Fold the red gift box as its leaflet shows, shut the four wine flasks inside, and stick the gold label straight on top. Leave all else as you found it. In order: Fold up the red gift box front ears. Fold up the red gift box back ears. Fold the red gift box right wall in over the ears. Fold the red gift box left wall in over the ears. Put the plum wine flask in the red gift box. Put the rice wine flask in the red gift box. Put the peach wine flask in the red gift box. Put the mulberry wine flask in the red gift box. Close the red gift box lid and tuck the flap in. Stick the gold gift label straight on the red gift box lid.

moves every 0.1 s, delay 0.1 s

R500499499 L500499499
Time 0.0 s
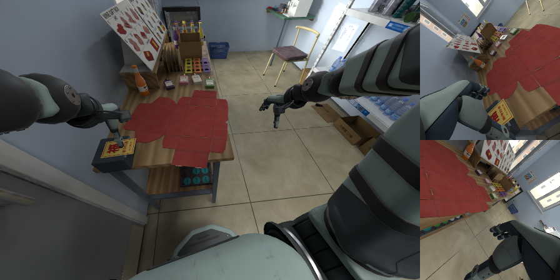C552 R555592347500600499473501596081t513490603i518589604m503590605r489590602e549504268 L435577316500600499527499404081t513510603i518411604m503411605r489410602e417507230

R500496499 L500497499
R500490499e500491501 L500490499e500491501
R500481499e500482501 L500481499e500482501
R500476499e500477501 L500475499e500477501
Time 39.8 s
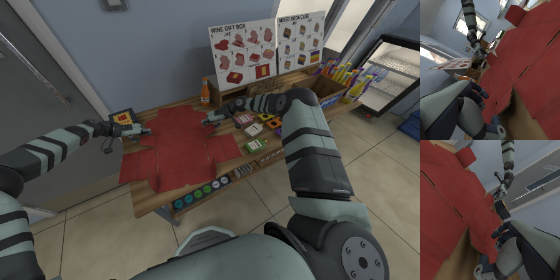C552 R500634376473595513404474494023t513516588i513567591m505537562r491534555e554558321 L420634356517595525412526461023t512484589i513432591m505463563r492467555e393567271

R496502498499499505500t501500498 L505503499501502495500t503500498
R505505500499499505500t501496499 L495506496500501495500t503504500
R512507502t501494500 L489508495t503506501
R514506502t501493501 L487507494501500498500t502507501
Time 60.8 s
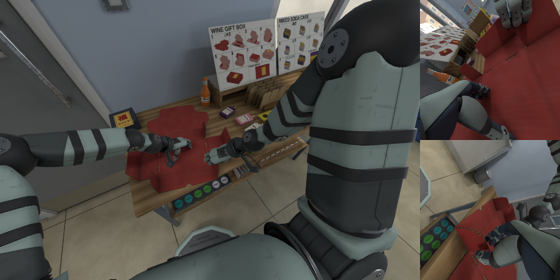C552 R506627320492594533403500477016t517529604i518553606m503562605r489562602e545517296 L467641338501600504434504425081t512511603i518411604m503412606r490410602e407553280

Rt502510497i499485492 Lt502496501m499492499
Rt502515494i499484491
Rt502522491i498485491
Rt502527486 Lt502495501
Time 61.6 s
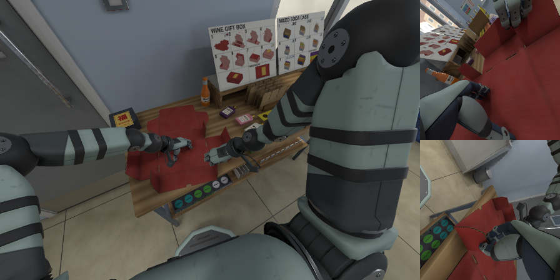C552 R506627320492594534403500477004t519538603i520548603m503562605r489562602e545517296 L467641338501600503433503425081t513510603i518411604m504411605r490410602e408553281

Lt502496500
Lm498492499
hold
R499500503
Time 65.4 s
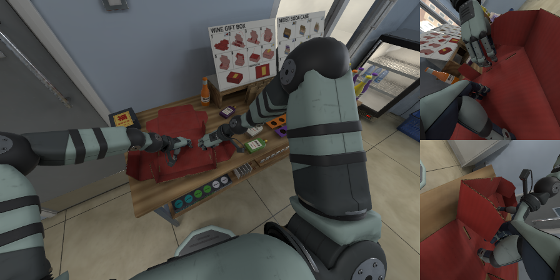C552 R499634344492594534403500477027t515525604i519560605m503569605r489569602e541529307 L467641339500600503434502425081t514511602i518411604m503409605r490410602e408553280

R492492537497499500500r500498500 Lt497495500
R492491539497500499500t499498500m500498500r500497500
R492491540498500499500m500498500 Lt497495501
R491491539498499500500m500497500r500497500 Lm502511503
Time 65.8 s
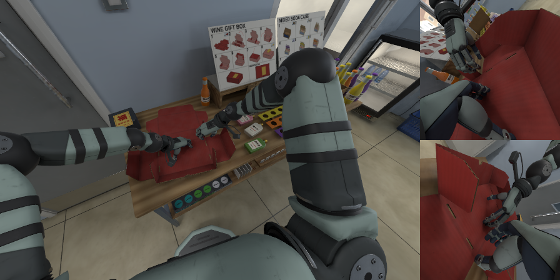C552 R496632356492595530403500476035t513518604i518562606m503568605r489569602e541535311 L467641338500600503434502425081t514511602i518411604m503409605r490410602e408553280

R492493534498499500500m500497500r500497500
R494494528m500497500r500497500
R496495519m500497500r500497500 Lt497494501
R498497511500500500500m500497500r500497500 Lt496494501m503511503
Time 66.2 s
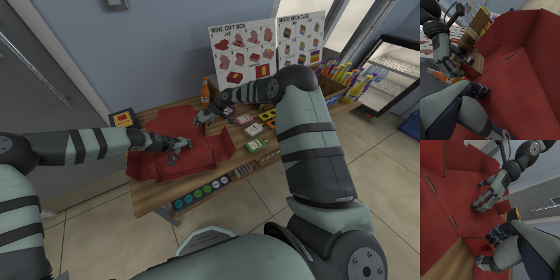C552 R493628372493596527403500475034t513517604i518562606m503565605r489565602e541544316 L467641338501600503434502425081t513512602i518411604m503410605r490410602e408553280

R499499505
hold
Lm503512503
hold
hold
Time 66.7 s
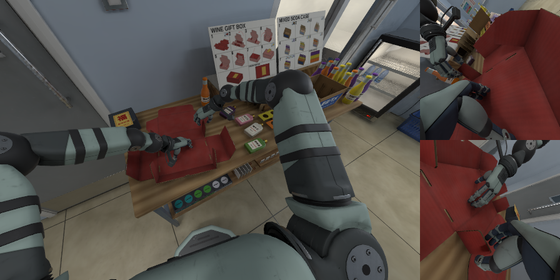C552 R492627375493596527403500475032t513517604i518562606m503562605r489562602e541546317 L467641338501600503434502425081t513511602i518411604m503409605r490410602e408553280

hold
R500501500 Lm503513503
R499502500
hold
Lt496494501
hold
Lt495494501m503514503
Rt505511500i500490500
Rt506525497i500483496
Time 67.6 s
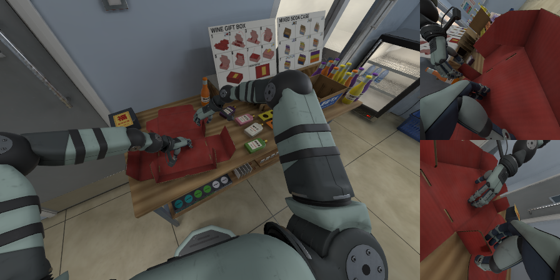C552 R492627375493596527403500475032t513517604i518562606m503562605r489562602e541546317 L468641338501600503434503425081t513511602i518411604m503409605r490410602e408553280

Ri500482495
Ri499483493
Rt502509497i499485493
Rt503514494i498485492
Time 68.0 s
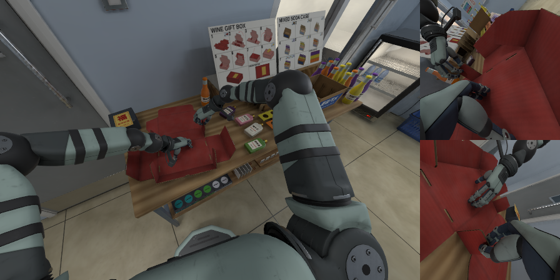C552 R492627375493596527403500475006t518536604i518547603m503562605r489562602e541546317 L468641338501600503435503424081t513512602i518411604m503410605r490410602e408553280

Rt503520489 Lm503514503
Rt501526485
Rt501527485i493488493
hold
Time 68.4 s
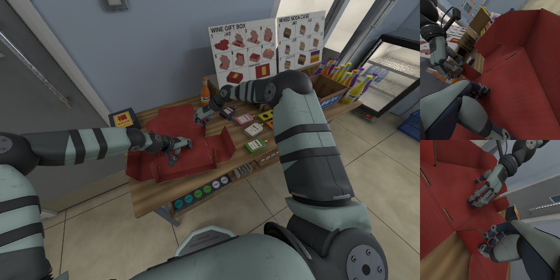C552 R492627375493596528403500475006t520535604i524544602m503562605r489562602e541546317 L468641338501600503435503424081t513512602i518411604m503410605r490410602e408553280

Lm504515503
hold
hold
R499500498
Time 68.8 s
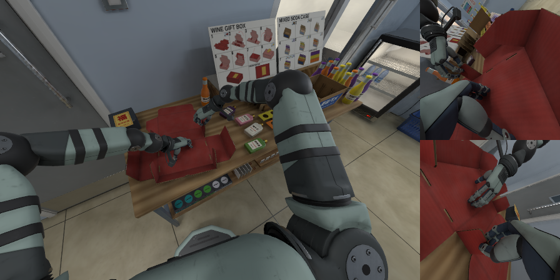C552 R492627375493596527403500475005t519537603i522547602m503562605r489562602e541546317 L468641338501600503435503424081t513511602i518411604m503410605r490410602e408553280

R498499496 Lm503515502
R500497493502500500500
R502496490503500501500
R503495486504500501500
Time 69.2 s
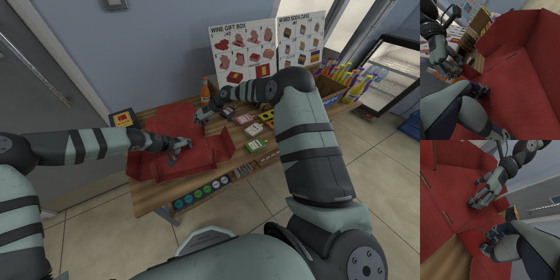C552 R492626373493595529403500475005t518537603i521547603m503562605r489562602e541544315 L468641338501600503435503424081t513512602i518411604m504410605r490410602e408553280

R504495483504499501500
R505497480504499501500
R506498479504500501500
R506500478505500501500
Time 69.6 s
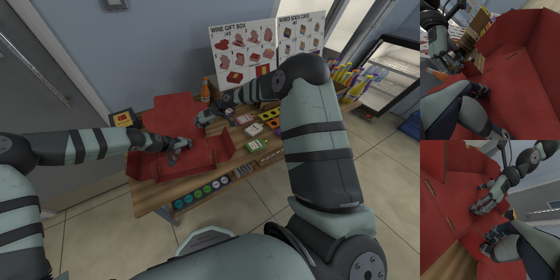C552 R493625367491593535403500475005t518537603i521547603m503562605r489562602e541536311 L468641338501600503434503425081t512512602i518411604m504411605r490410602e408553279

R505503478505499501500
R505506478504499501500
R505509480504499501500 Lm501513503
R505512481504500501500
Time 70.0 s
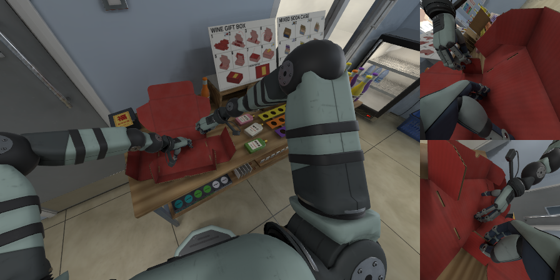C552 R495625359489590542403500475004t517538603i522547603m503562605r489562602e540530307 L468641338501600503434503425081t511511602i518411604m505411605r490410602e408553280

R505514483504500501500
R504515485504499501500 Lt498495501m501513503
R503516488504499500500
R503515491503500500500 Lm501512503
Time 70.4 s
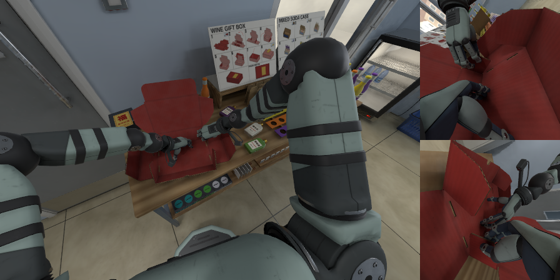C552 R497629354487587548403499475004t517538602i522548603m503562605r489562602e541529307 L468641339501600503434503425081t511511602i518411604m504411605r490410602e408553280

R502513494502500500500 Lt499495501
R501511497502500500500
R501508499 Lt500495501
hold
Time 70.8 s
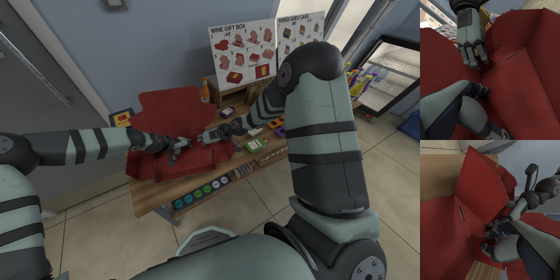C552 R497633351487585551403500475004t518539602i522548603m503562605r489562602e540531309 L468641339501600503434503425081t511511602i518411604m504411605r490410602e408553280

R500504501
Lt500495501
Lt501495501m501512503
Lt501492503i500503501m500509502r500501500
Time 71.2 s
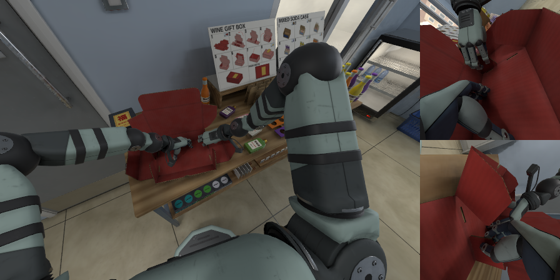C552 R498634350487585552403500475004t518539602i522548603m503562605r489562602e540531309 L468641339501600503434503425081t511511602i518411604m504411605r490410602e408553281

L497513495t501488503i500506501m500506500r500505500
L498507495t501485502i500509501m500508500r500508500e501503502
L498496495t501484501i500510500m500512500r500510500
L499482495498501501500i500511500m500514501r500510500
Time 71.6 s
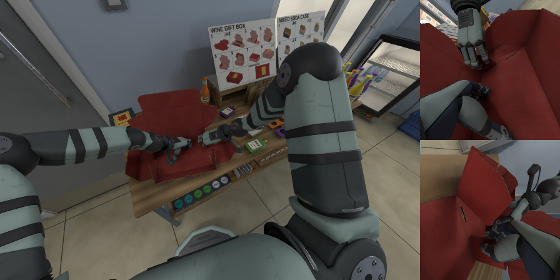C552 R497634350487585551403500475004t518539602i522549603m503562605r489562602e540531308 L467641338500600501434501425081t511507604i518417605m503410604r490415602e408553280

L499467492502505502500t501490500i500511500m500512500r500511500
L498458487506510503500t500494500i500511500m500510500r500511500
L495457483508514503500t500493500i500505500m500511500r500511500
L492459482509516503500t500494500i500505500m500507500r500505500
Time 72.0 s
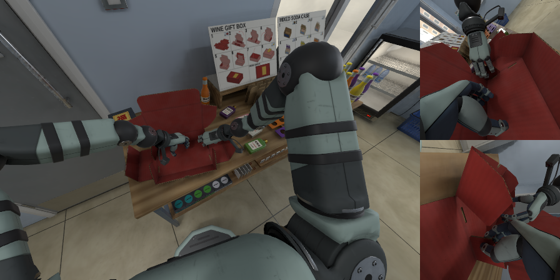C552 R498634349487585551403500475004t518539602i522549603m503562605r489562602e541531307 L466628333497600506427501432048t513491605i518432605m504428605r490430602e406544274

L485465480509517503500i500504500m500505500r500504500e479485470
L478474477508516504500t500497500i500503500m500501500e475492467
L469484473508516505500t502478495i500513498m500507499e472498464
L461493470507516506500t500499500i500501500m500502500e470502460
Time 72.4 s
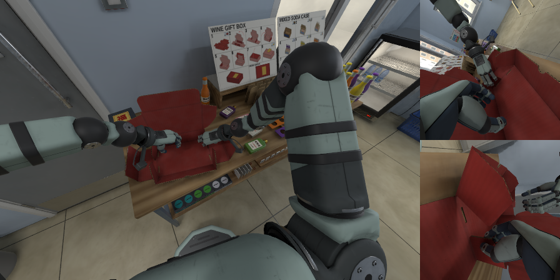C552 R498634349487585551403500475004t518539602i522549603m503562605r489562602e541531307 L459614325495598520413505452037t513485604i518436605m504434605r490435602e397537261

L457499470506515506500i500498500e471507459
L458503471506514506500
L468508478504511505500
L480514486503507503500
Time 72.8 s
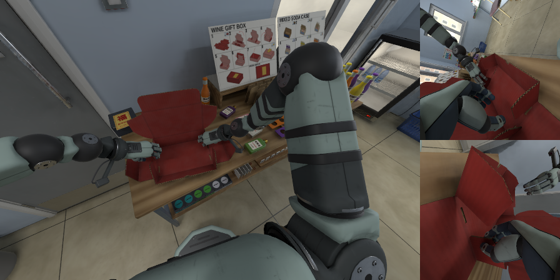C552 R498634350487585551403500475004t518539602i522549603m503562605r489562602e541531308 L444614315493595529405502470034t513483604i518437605m504436605r490435602e385539243

L491518493501504502500
L498520497
L500516500
L501511500
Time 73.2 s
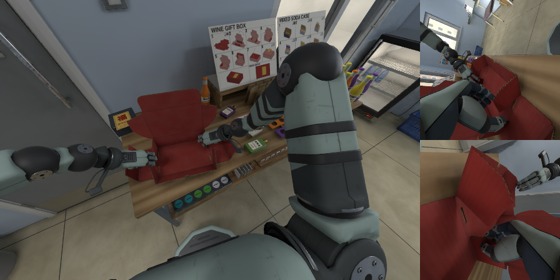C552 R498634350487585551403500475004t518539602i522549603m503562605r489562602e541531308 L438621311492594532403500477036t512485604i518436605m504436605r490435602e382543240

L500505500
hold
hold
L501500499t504497500i500504500m500496500r500503500
Lt505484500i501509501m500487500r499511501
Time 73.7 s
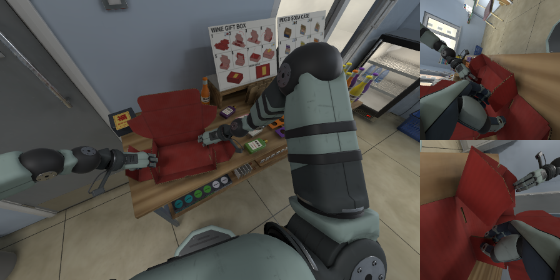C552 R498634350487585551403500475004t518539602i522549603m503562605r489562602e541531308 L438623311492594532403500477036t512485604i518436605m504436605r490435602e382544241

Lt506474496i500517496r500518495
Lt504477496i500518495r500517494
Li499518493r502517492
Lt501491498i499515494r502515491
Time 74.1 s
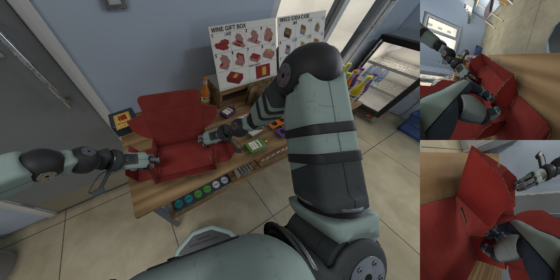C552 R498634350487585551403500475004t518539602i522549603m503562605r489562602e541531308 L438623311492594532403500477014t518464603i518451603m504424605r489452599e382545241

Lt501487495i498515492r502514490
Lt501480492i498515492r502513488
Lt500475487i498514492r502511487
Lt500472483r501509488
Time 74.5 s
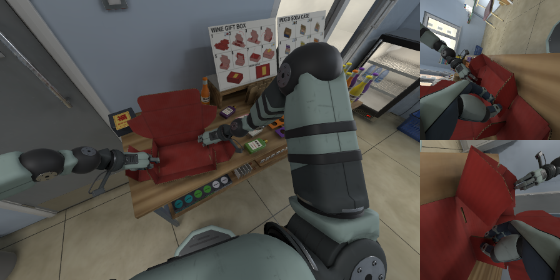C552 R498634350487585551403500475004t518539602i522549603m503562605r489562602e541531308 L438623311492594532403500477013t519464604i518454602m504423605r492470587e382545241

Lt498471481r500505490
hold
hold
L501501502498499500500
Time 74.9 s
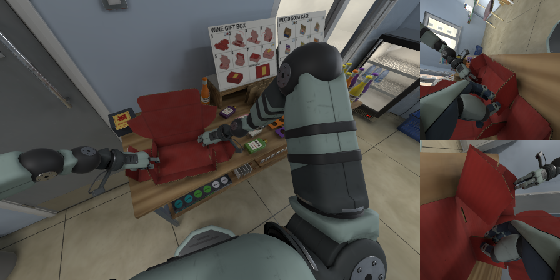C552 R498634350487585551403500475004t518539602i522549603m503562605r489562602e541531308 L438623311492594532403500477011t520461602i521451603m504423605r493478573e382545241

L502502505495498499500
L501503510491499498500
L498505514488500497500
L496508517487500497500
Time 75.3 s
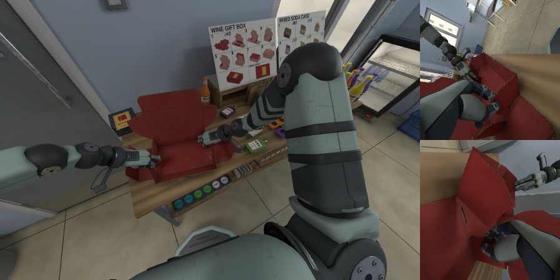C552 R498634350487585552403500475004t518539602i522549603m503562605r489562602e541531308 L439623314494596526403500475011t519460602i522450603m504423605r493478573e383544245

L495510518486500497500
L495511516487501497500
L496512514488501497500
L497511511489500497500
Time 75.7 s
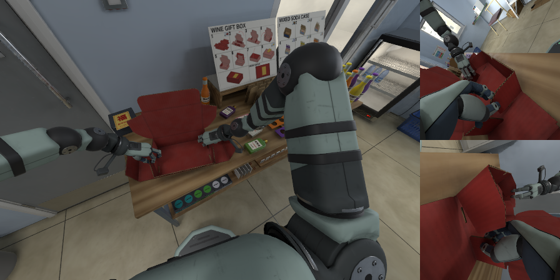C552 R498634350487585552403500475004t518539602i522549603m503562605r489562602e541531308 L437626320498600509403500475011t519460602i522450603m504423605r493478573e389545256

L497511508491500498500
L498514506492500498500
L498517504492500498500
L499516502491500498500
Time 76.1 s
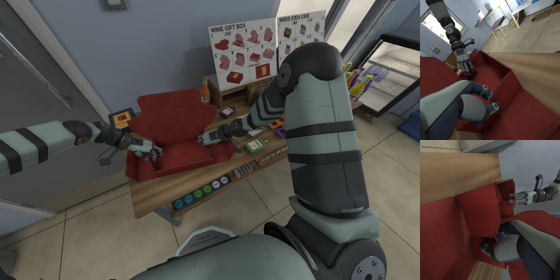C552 R498634349487585552403500475004t518539602i522549603m503562605r489562602e541531308 L436631324502600493403501475010t519460602i522450603m504423605r493478573e393548264

L499512499491501498500
L498511499t502497499r501497497
Lt503496498
L498511498497500501500t504494497
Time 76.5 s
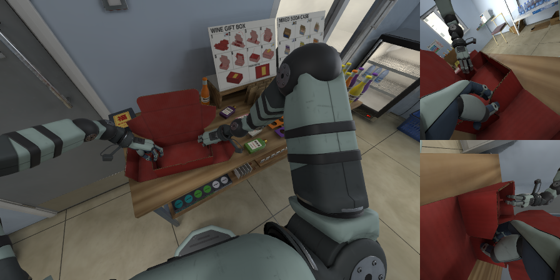C552 R497634350487585552403500475003t517539602i522549603m503562605r489562602e540532309 L436633325505599484403501475011t518460602i522450603m504423605r493480568e395551269

Lt503486493
Rt505517491i496486494 Lt501479489
Rt502508497i498494498 Lt499475487
Rt499500500i499500500
